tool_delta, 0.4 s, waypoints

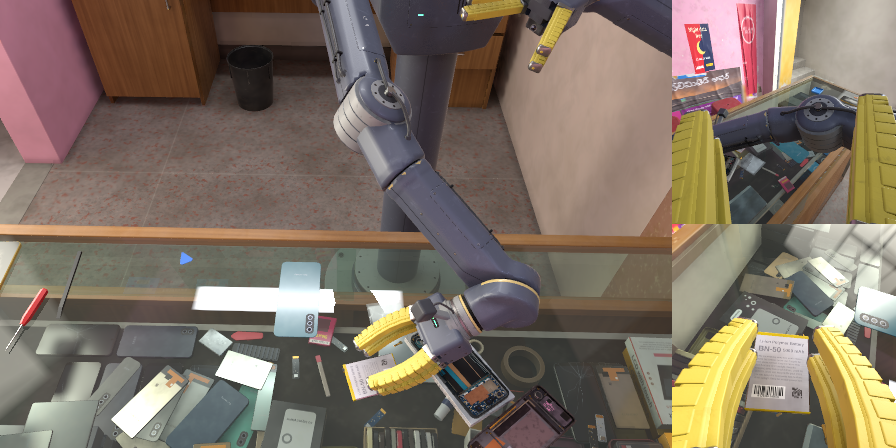R 53 758 395, -83 51 -22, -25 0 97, 48. L 243 387 739, -76 7 -65, -64 -19 74, 110. Camera 798, 0 74 68, 100 0 0

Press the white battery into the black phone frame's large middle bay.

R486499508500500500499 L500500500
